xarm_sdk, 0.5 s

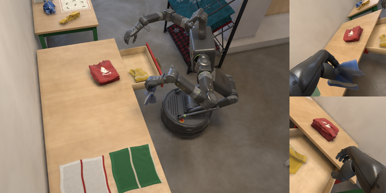R 606 -192 883, 17 11 -98, 82 53 21, 44, tips 15 17 125, 21 76 126, 4 76 126, -13 77 122, -28 80 109. L 445 429 1022, 13 -4 -99, -95 29 -14, 0, tips 14 -44 122, 16 -59 125, 4 -59 126, -12 -53 122, -28 -54 110. Base. Camera 563 1588 2383, -4 -62 -78, -100 0 6
right.set_servo_cartesian([605.7, -191.7, 882.6, 168.2, 0.1, 123.1])
right.set_gripper_position(394)
right.move_thumb(14.8, 16.9, 124.6)
right.move_index(21.1, 76.3, 125.6)
right.move_middle(3.9, 76.4, 125.6)
right.move_ring(-12.8, 76.9, 121.7)
right.move_little(-27.9, 79.6, 109.5)
left.set_servo_cartesian([444.9, 429.2, 1022.2, -172.2, -0.3, -106.9])
left.set_gripper_position(0)
left.move_thumb(14.3, -44.1, 121.5)
left.move_index(16.0, -59.2, 125.5)
left.move_middle(3.5, -58.6, 125.9)
left.move_ring(-12.3, -52.6, 122.2)
left.move_little(-27.7, -53.6, 109.6)
base.move(0.0, 0.0, 0.0)

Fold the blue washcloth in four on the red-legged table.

right.set_servo_cartesian([605.7, -191.9, 882.6, 168.2, 0.1, 123.1])
right.set_gripper_position(393)
right.move_thumb(14.9, 16.6, 124.6)
right.move_index(21.0, 75.8, 125.6)
right.move_middle(3.9, 75.8, 125.6)
right.move_ring(-12.8, 76.4, 121.7)
right.move_little(-27.9, 79.2, 109.4)
left.set_servo_cartesian([445.1, 429.3, 1022.1, -172.2, -0.3, -106.9])
left.move_thumb(19.8, -72.9, 105.3)
left.move_index(19.6, -37.1, 116.4)
left.move_middle(4.6, -45.8, 119.9)
left.move_ring(-12.2, -51.8, 121.9)
left.move_little(-27.6, -53.5, 109.6)
base.move(0.0, 0.1, 0.0)
